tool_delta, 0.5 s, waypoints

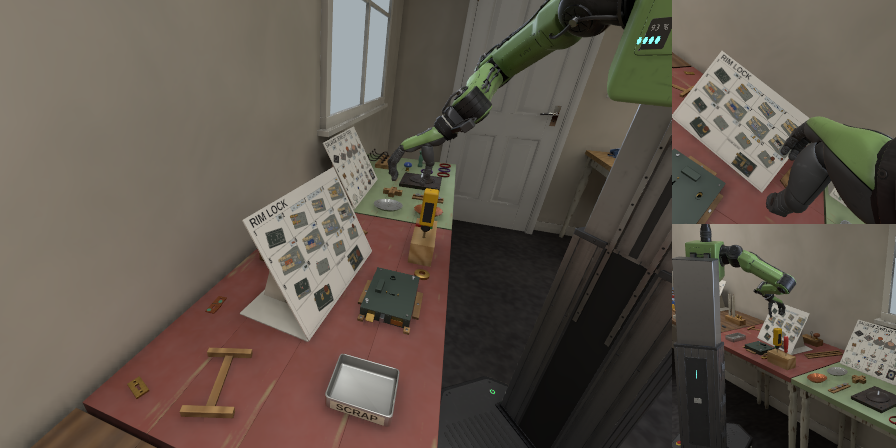R 202 265 798, -7 100 -1, -95 -7 31, 58, tips 15 10 124, 21 83 125, 4 83 125, -12 84 122. Base. Camera 550, 2 45 89, 100 -3 0

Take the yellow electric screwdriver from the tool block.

R497496498500500500501t500500500i500499500m500500500r500500500 B427500502
